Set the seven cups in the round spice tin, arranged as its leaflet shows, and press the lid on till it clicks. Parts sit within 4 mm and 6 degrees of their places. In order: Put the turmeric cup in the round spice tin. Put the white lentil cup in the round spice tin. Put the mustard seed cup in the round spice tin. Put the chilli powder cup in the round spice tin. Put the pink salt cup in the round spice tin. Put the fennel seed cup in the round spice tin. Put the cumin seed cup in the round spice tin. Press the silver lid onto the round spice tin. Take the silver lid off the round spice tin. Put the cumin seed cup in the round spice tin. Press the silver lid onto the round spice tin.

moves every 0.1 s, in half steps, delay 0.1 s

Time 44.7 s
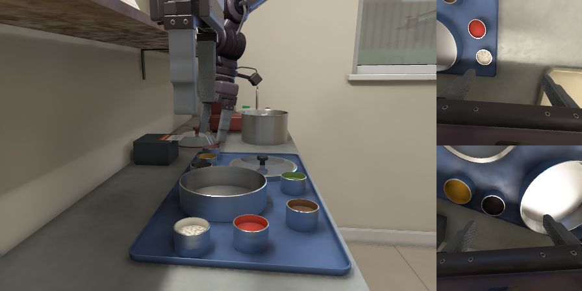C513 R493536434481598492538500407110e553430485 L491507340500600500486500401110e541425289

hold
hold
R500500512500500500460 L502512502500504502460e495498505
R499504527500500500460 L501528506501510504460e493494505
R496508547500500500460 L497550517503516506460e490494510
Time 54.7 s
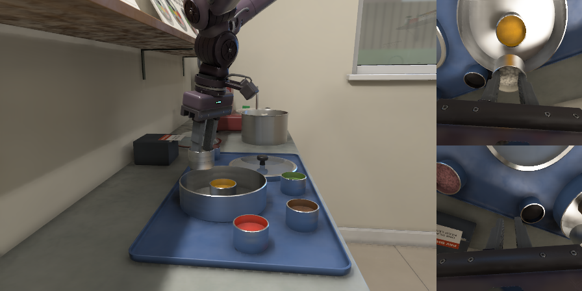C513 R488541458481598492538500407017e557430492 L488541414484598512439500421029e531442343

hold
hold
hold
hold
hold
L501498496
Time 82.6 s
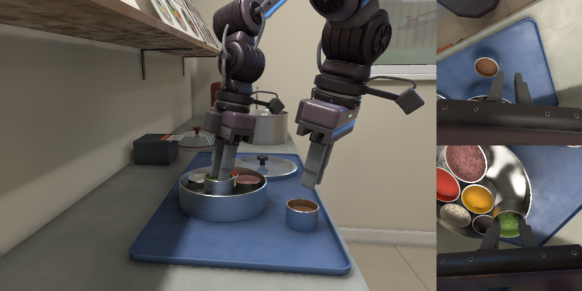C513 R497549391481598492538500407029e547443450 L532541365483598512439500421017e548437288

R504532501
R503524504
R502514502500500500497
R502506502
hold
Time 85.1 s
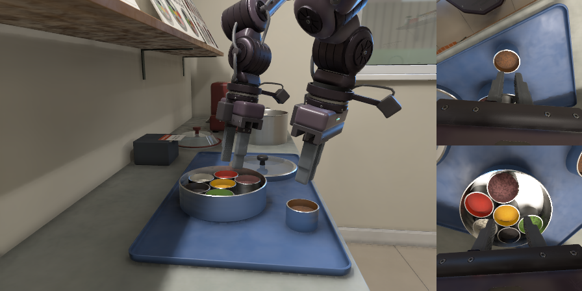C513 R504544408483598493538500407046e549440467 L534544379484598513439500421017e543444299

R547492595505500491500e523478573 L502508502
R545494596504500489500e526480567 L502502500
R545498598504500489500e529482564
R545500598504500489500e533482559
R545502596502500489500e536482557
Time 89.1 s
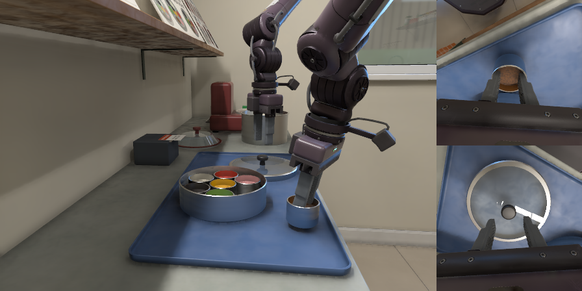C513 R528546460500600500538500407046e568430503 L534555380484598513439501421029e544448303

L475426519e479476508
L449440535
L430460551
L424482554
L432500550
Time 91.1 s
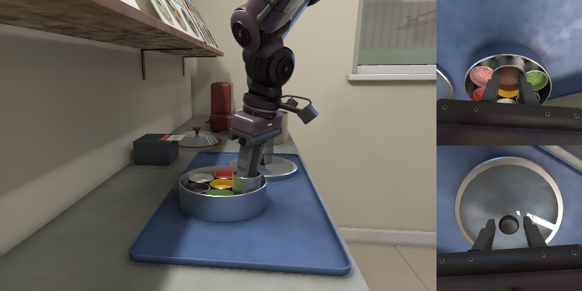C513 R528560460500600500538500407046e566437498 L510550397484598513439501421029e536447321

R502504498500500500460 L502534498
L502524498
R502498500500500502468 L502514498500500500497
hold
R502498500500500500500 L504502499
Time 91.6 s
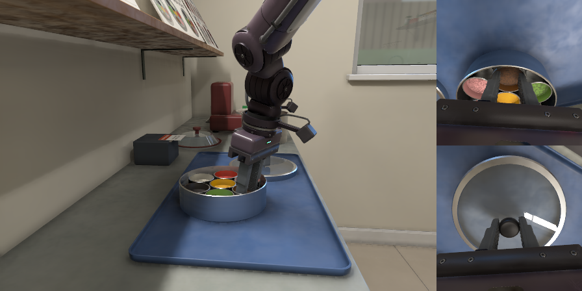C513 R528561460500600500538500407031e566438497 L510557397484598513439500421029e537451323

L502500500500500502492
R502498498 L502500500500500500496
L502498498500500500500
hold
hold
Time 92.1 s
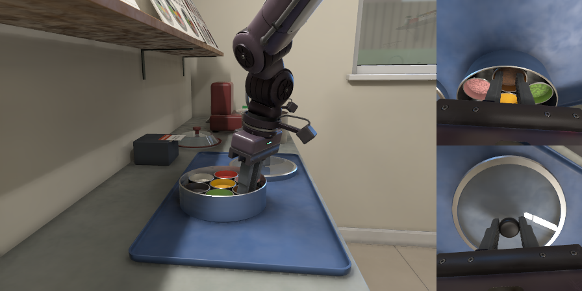C513 R528561460500600500538500407031e566438497 L510557397484598513439500421021e537451324

hold
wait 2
R502486500 L502486498
R502468498 L501470496500500500540
R501444496 L500450488500500500540e489476482
R499426492 L498434474500500500540e488468468
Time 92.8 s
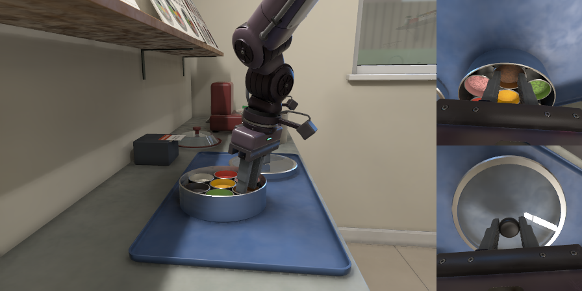C513 R528559460500600500538500407031e566436498 L510554397484598513439500421030e537450322

R484428466 L494434452e493464448
R471444438 L492444428
R461460417 L487452413
R456474412 L483456412
R454484412e447508428 L485464413
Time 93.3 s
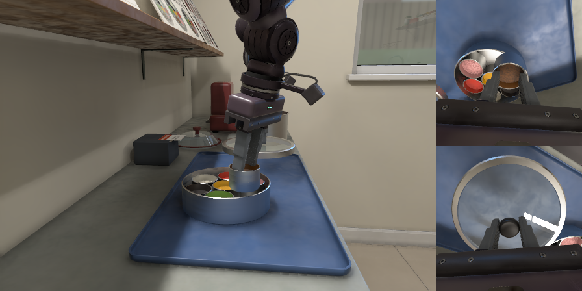C513 R522543449500600500538500407031e561431496 L508538382483598513439500421032e537440306

R457490414e450506421 L485466415
R457492416 L489474423
R459496416 L491482437
R459500416 L494494456
R459502416 L496500476
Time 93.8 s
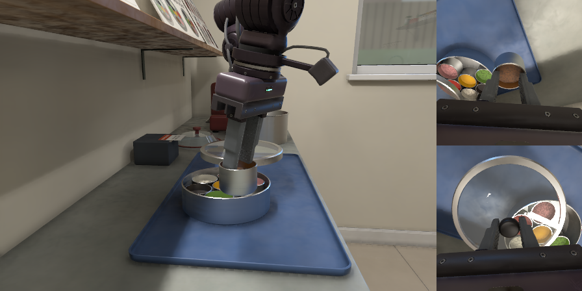C513 R509541425501600500538500407031e549434475 L503531361484598513439500421032e544432289

R463506425 L500502490
R469508440 L502500498
R481510463
R493508481
R499504496
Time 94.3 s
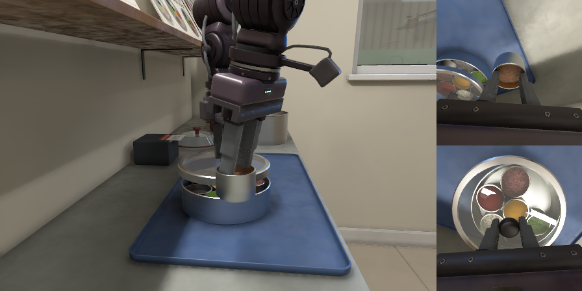C513 R499543406501600500538500407031e545437452 L502531357484598513439501421032e545431288

hold
hold
hold
hold
hold
hold
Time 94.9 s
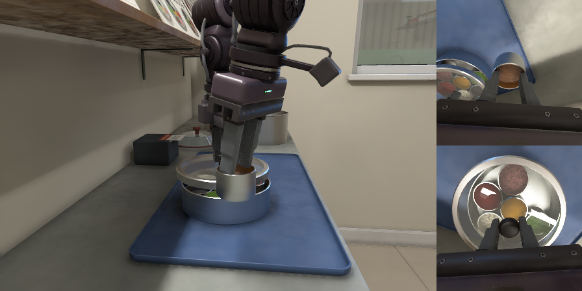C513 R499544406500600500538500407031e545438451 L502531357484598513439500421032e545431288

R505498505 L505496503
hold
hold
hold
hold
R506496497
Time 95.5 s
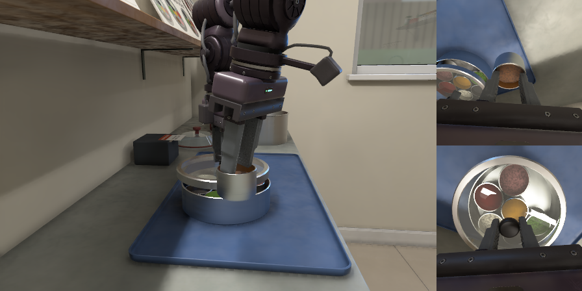C513 R499544406500600500538500407031e545438451 L503531357484598513439500421032e545431288

R509496492 L502498502
R510496490
R510498490
hold
hold
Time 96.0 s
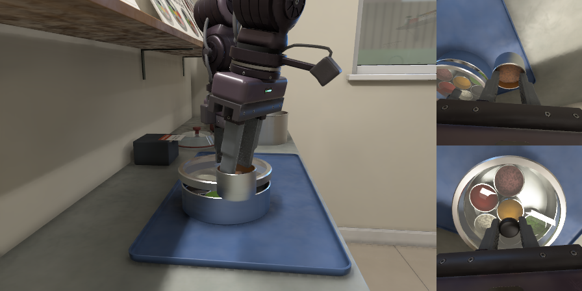C513 R500544404500600500538500407031e545438450 L502531357484598513439500421032e545431288

hold
R505504503
R505510503
R504512501
R502508502
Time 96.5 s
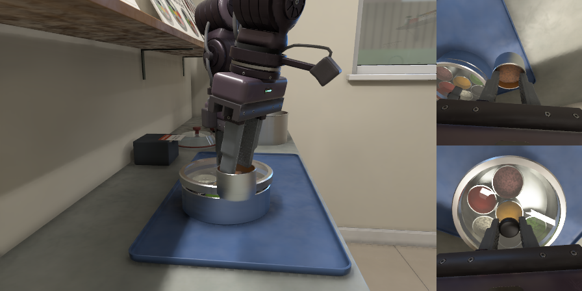C513 R501546404500600500538500407031e546439450 L502531357484598513439500421032e545431288

R504506501
R504506501
R503508504
R503508504
R504504501
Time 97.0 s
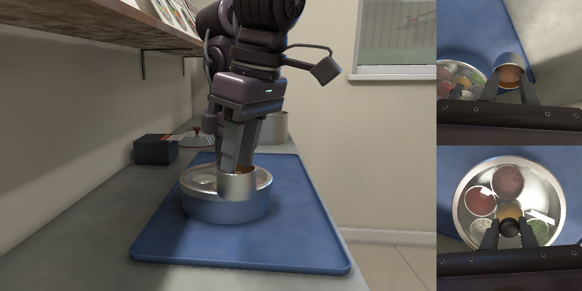C513 R500550404500600500538500407031e546441447 L503531357484598513439500421032e545431288

R504500501
hold
hold
R502498502
R502504502
R504512501
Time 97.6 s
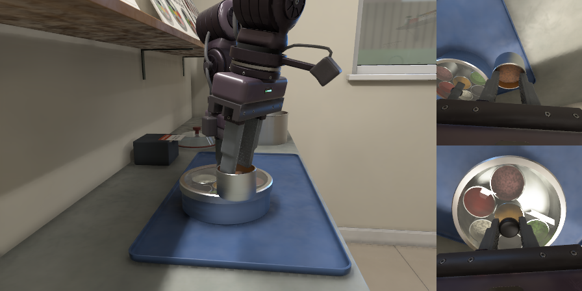C513 R500550403500600500538500407031e547441447 L503531357484598513439500421032e545431288

R505516503
R505520503
R505524503
R505524503
hold
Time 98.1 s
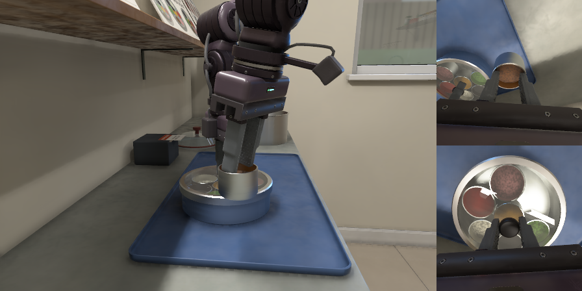C513 R500551403500600500538500407031e547442445 L503531357484598513438500421032e545431288

hold
R505516503
R505508503e500498498
R505500503e496494501
R505492503
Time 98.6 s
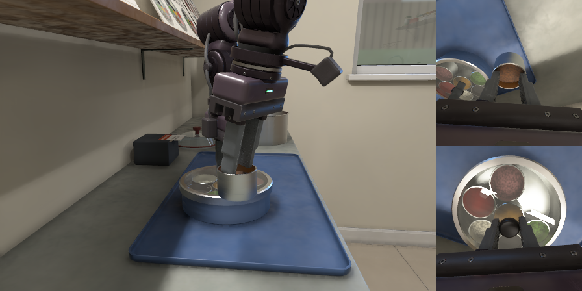C513 R500551403500600500538500407031e547441445 L503531357484598513439500421032e545431288

R505486503
R504484501
R504484501
hold
hold
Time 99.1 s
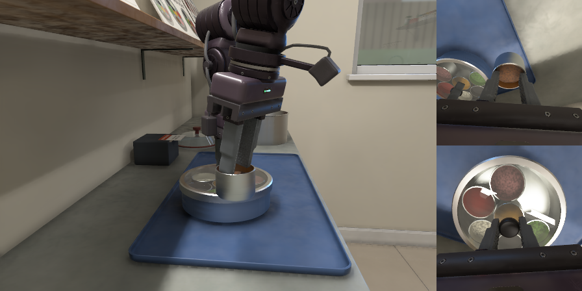C513 R501550403501600500538500407031e546440447 L502531357484598513439500421032e545431287

hold
hold
R504500501
R504504501500500500519
R504504501
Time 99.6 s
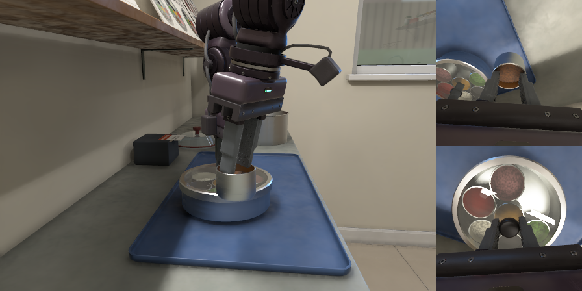C513 R500550403500600500538500407031e546440447 L502531357484598513439500421032e545431288

R502500502500500502524
R505500503
hold
hold
R503496504
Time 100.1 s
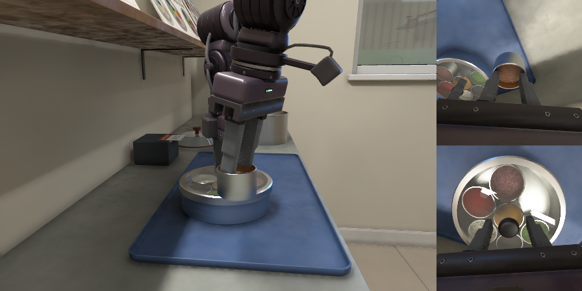C513 R501551403500600500538500407055e546441446 L503531357484598513439500421032e545431288

R504484501
R505470505500500500515
R511450516
R516436534
R527444560
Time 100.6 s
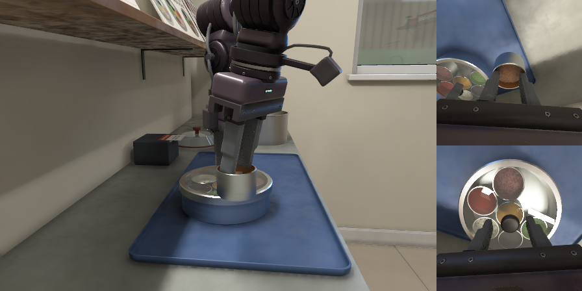C513 R501545404500600500538500407055e545438452 L503531357484598513439500421032e545431288

R536462581e508474594
R542474590e518476594
R544482590e528484589
R539488583e529486574
R532492570e526486558
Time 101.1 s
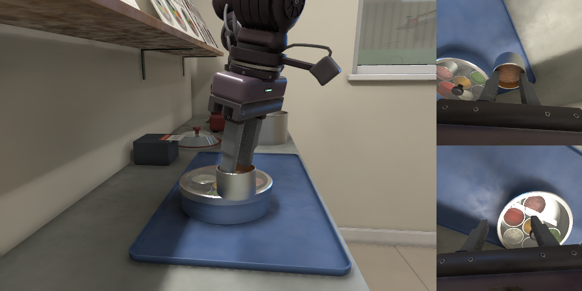C513 R511534427500600500538500407070e551430483 L503531357484598513439500421032e545431288

R523494549
R515498530
R509498515
hold
hold
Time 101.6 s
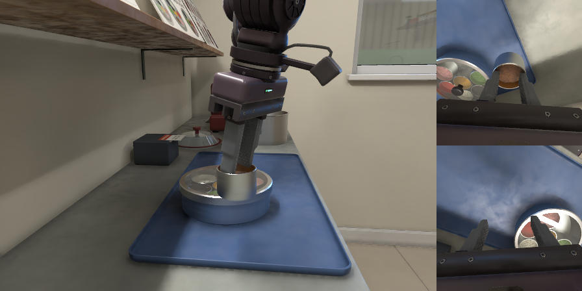C513 R516534437500600500538500407070e555429489 L503531357484598513439500421032e545431288

hold
hold
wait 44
L502502502
L505510503
L511518504
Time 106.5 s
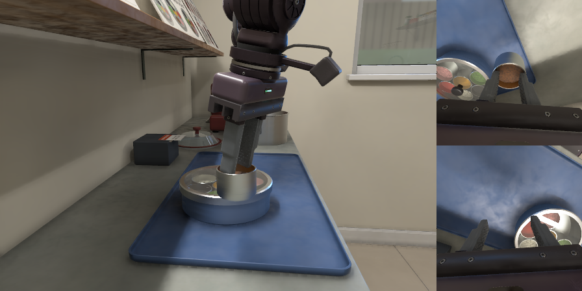C513 R516533437500600500538500407070e555429489 L502531357484598513439500421032e545431288

L518526509e494510511
L524534512
L525536516
L527540516
L525540514
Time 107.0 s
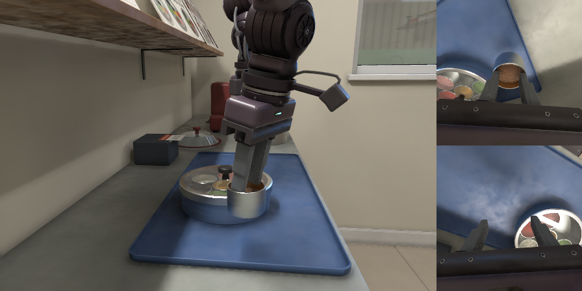C513 R516533437500600500538500407070e555429489 L507541360484598513439500421032e545436291

L522542510
L520540509
L513534506
L509526505
L505518503
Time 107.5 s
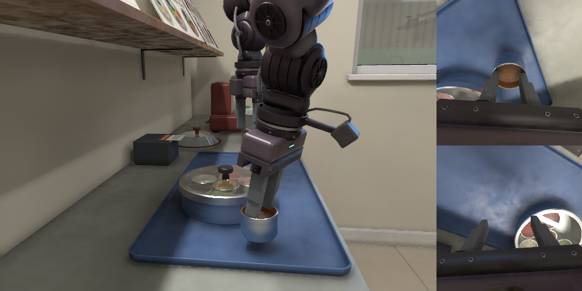C513 R516533437500600500538500407070e555429489 L512551362484598513439500421032e545441294

L502512500
L502508500
L504506501
L502506502e493500509
L502504500500500500495
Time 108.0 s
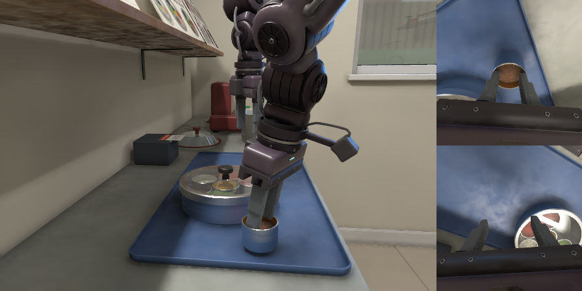C513 R516533437500600500538500407070e555429489 L512555363484598513439500421032e546443295

L500502500
hold
hold
L502498500498500500494
L502498500498500500495
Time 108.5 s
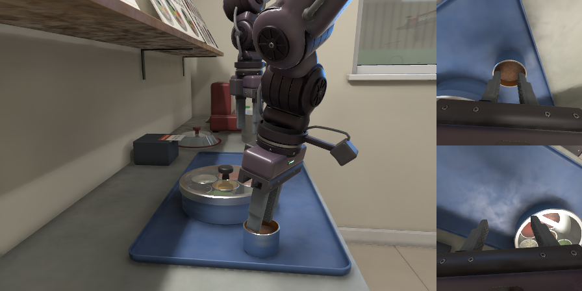C513 R516533437500600500538500407070e555429489 L512556363484598513438500421027e545443296

hold
hold
hold
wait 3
L502490500
L502478500
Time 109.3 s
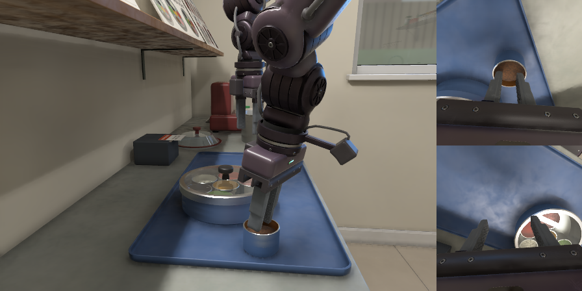C513 R516533437500600500538500407070e555429489 L512556363484598512438500421022e545443296

L502460502
L505446507500498502500
L514446524503494504500
L522456543503492506540
L526470558504486510540e489510520
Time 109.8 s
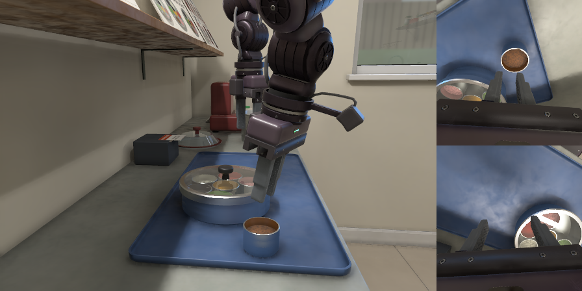C513 R516533437500600500538500407070e555429489 L515543368481597513442500419022e545440293

L530484566504482513540e489520528
L532494568507478517540e496532533
R500498498500500500476 L532500568507476519540e500538536
R494494489 L530508566507474519540e502542544
R486492476 L529514564508472521540e499542553
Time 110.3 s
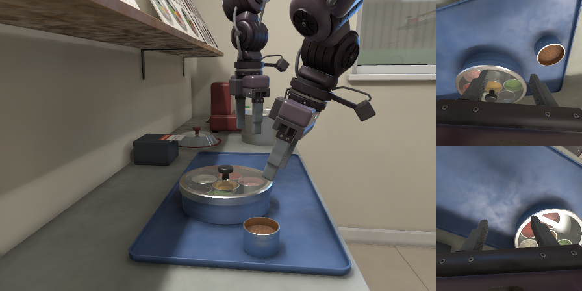C513 R515533437500600500538500407070e555429489 L522541384465593513458497409075e544446300

R472494458 L529520560508474521528e496538560
R461498442 L526526556507476519500e493532566
R456500435 L519532541507478517500
R456502435 L513534528507480515500
R456504435 L507536515506486511500
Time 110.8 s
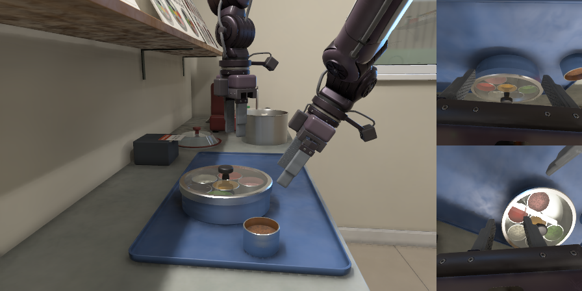C513 R504533421501600500538500407046e546431472 L528550399446584508483499401110e544457319

R459506436 L505538505503492508500
R461510438 L500538500
R464512443 L498536500
R475512460 L492528501
R486510476 L490516502
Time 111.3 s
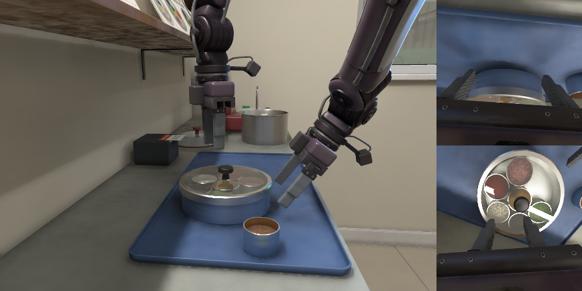C513 R494536407501600500538500407046e543433453 L528559400443582507487500401110e544459326

R494506491 L494506501
hold
hold
hold
L490498504
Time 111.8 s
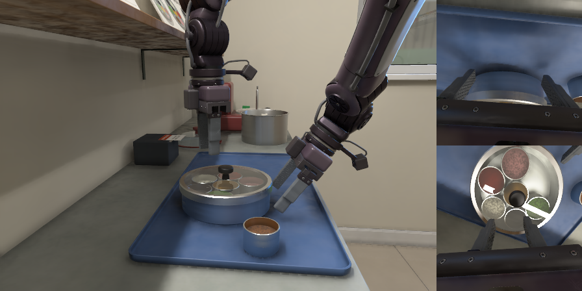C513 R492537405500600500538500407046e543434446 L526561400443582507487500401110e545460326

L478498504
L476500504
L478500502e494494503
L480498503
L480498503
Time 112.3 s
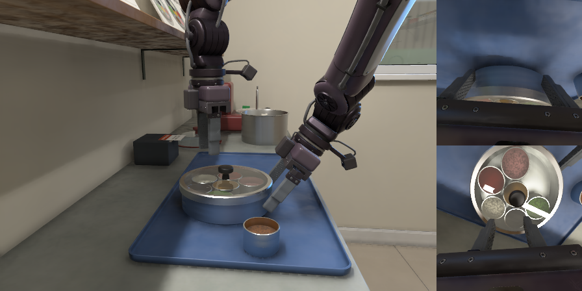C513 R492537405500600500538500407046e543434446 L520561401443582507487500401110e544459327

L480498503
L480498503
L478498504502500500500
L480498503
L484498501
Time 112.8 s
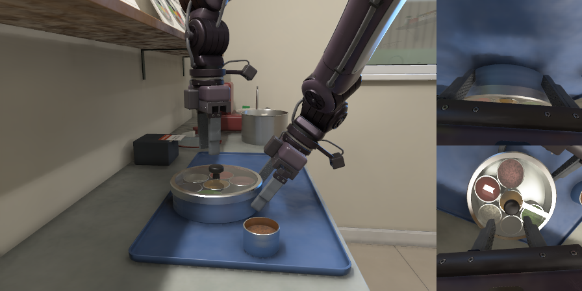C513 R492537405500600500538500407046e543434446 L515561402443582508486500401110e544459327

L488498502
L490498502
L490498502
L492500501
L494500501
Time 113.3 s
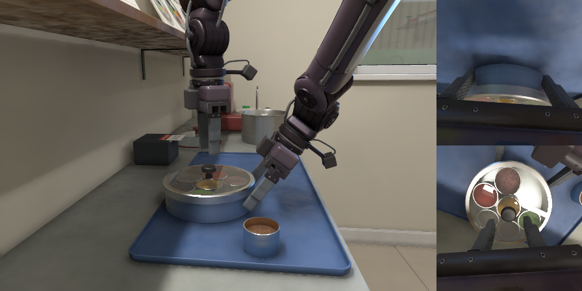C513 R492537405500600500538500407046e543434446 L512561402443582508486500401110e544459328

hold
hold
L496500501
L492500501
L490500502
L490500502
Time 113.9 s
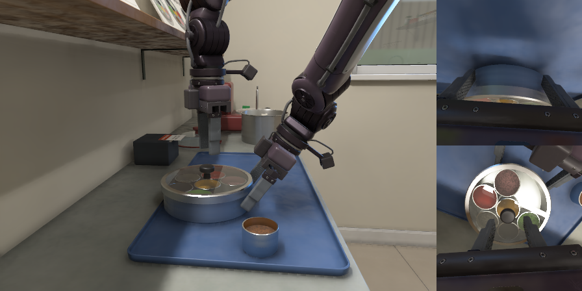C513 R492537405500600500538500407046e543434446 L511561402444582508486501401110e544459328

hold
L496500501
hold
hold
R503498504498500502540 L510498498
R503498506496498503540 L522492496
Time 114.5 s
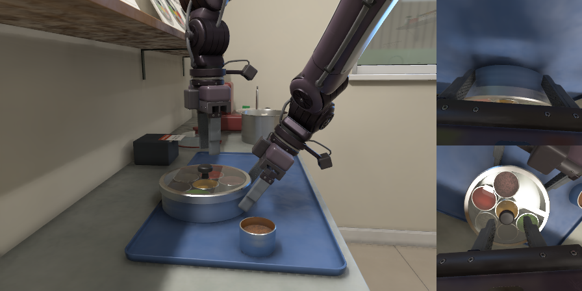C513 R492537405500600500538500407046e543434447 L510561402443582508487501401110e544459328

R504498510494494503540 L536478496e496492489
R506498509493490505540 L540460497e493488481
R504496513491488506540 L530442499e493488471
R505496517489486508536e503492550 L516434499498502500480e494486466
R504496522485484509500 L506452497500508502500
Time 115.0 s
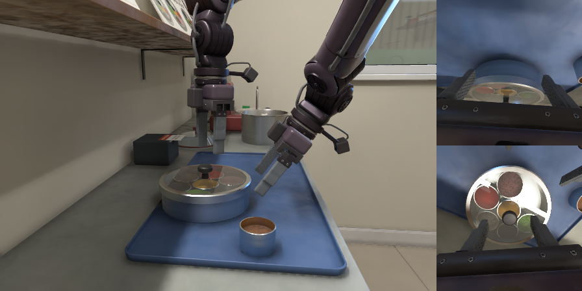C513 R492537407496600493545496411076e543434455 L517551401443582508486501401110e542456323

R504498524483482509500 L500474498500516502500
R506498525484480511500 L497482496501524504500
R509496527482478511500 L497482494503528506500
R507494529480478512500 L497482492505532505500
R507494527480476514500 L495482493503532504500
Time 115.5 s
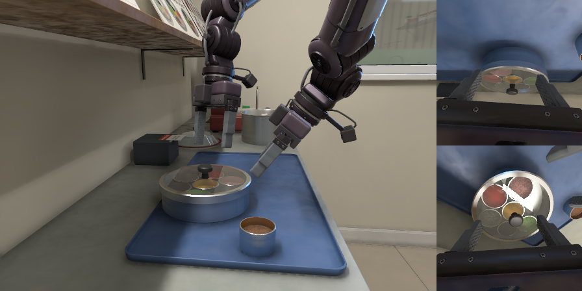C513 R493537414489597476562488422090e547432474 L517544400443580521467501406090e537448318

R509494527480476514500 L492482489503532504500
R507494527480476514500 L492482489503532504500e493466469
R507496527480474514500 L490482488503532506500e503478461
R508496525480474514500 L490484488503532506500e509482460
R509494527480476512500 L488486488505532505500e512484461
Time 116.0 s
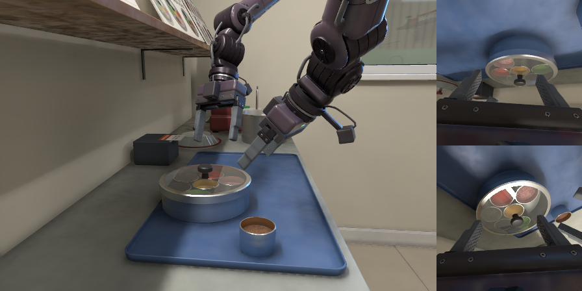C513 R495535422485587454582485444090e557431491 L514539397451577541437501422090e534436308

R509494527480476512500 L485488486505532505500e514486461
R509494527480476512500 L483488483503530504500e514486461
R508494525482478511500 L481486483503530504500e514488465
R506494521484480511500 L481488483503532506500e515490469
R507494519484482511500 L479490483503532506500e514492473
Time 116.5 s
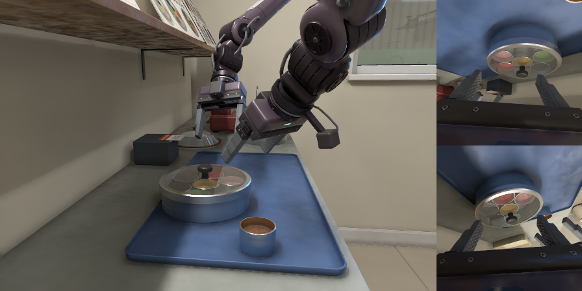C513 R497534429487577438592486464090e561432495 L509536394461574555419500442090e537433299

R507496515485484509500 L477492482503532504500e511494480
R506496513487486508500 L476492480503532504500e509494484
R506496509489488506500 L474492478505532505500e501490494
R506498509493490505500 L474494478505532505500
R505496505495492505500 L472494478503530504500
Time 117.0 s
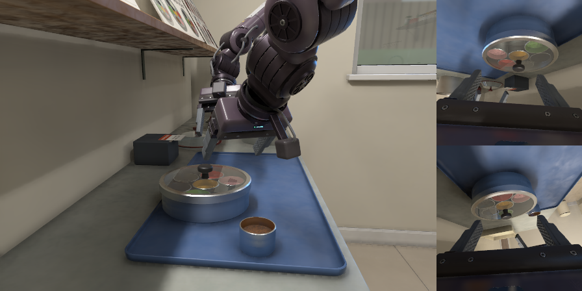C513 R498533433491568427597490479090e562433496 L502534388477570568405498470090e540430294

R505496503496496503500 L470496477503530504500
R502498502498498500500 L467496475503532506500
L467496473503532506500
L465496474503532506500
R504498499 L465498474503530504500
